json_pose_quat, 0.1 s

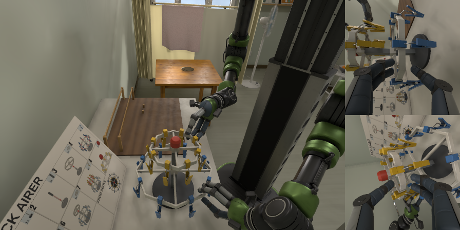R 491 -73 223, 87 15 -47, -46 -8 -88, 34, tips 0 -26 146, 12 25 146, -12 25 147. L 559 76 110, 12 -96 -26, -3 26 -97, 34, tips 0 26 145, 12 -25 146, -12 -25 146. Base. Camera 869 262 662, -53 -61 -58, -77 64 3
{"right": {"position": [0.491, -0.073, 0.223], "rotation": [0.396, -0.656, 0.552, -0.330], "gripper": 0.034, "thumb": [0.000, -0.026, 0.146], "index": [0.012, 0.025, 0.146], "middle": [-0.012, 0.025, 0.147]}, "left": {"position": [0.559, 0.076, 0.110], "rotation": [0.040, -0.047, 0.791, -0.608], "gripper": 0.034, "thumb": [0.000, 0.026, 0.145], "index": [0.012, -0.025, 0.146], "middle": [-0.012, -0.025, 0.146]}, "base": [0.000, 0.000, 0.000]}

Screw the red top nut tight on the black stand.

{"right": {"position": [0.492, -0.072, 0.223], "index": [0.012, 0.025, 0.147]}, "left": {"position": [0.559, 0.076, 0.109], "index": [0.012, -0.024, 0.146]}}
